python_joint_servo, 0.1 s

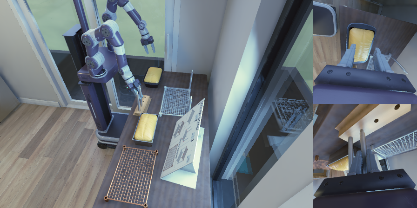R joints 8 7 45 125 25 -35 -3, 391 -289 978, 53 -32 -79, 51 86 0, 15. L joints -3 -1 13 129 9 21 -94, 385 159 1094, 28 -7 -96, 96 2 28, 49. Torso joints 770. Base. Camera 691 -1231 1851, -14 71 -69, 98 17 -2
right.servo_j([0.138, 0.116, 0.779, 2.188, 0.435, -0.609, -0.045])
right.gripper.move(0.015)
left.servo_j([-0.052, -0.013, 0.231, 2.258, 0.150, 0.375, -1.644])
left.gripper.move(0.049)
torso.move(0.770)
base.move(0.000, 0.000, 0.000)

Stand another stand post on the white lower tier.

right.servo_j([0.141, 0.041, 0.690, 2.251, 0.487, -0.517, -0.124])
right.gripper.move(0.000)
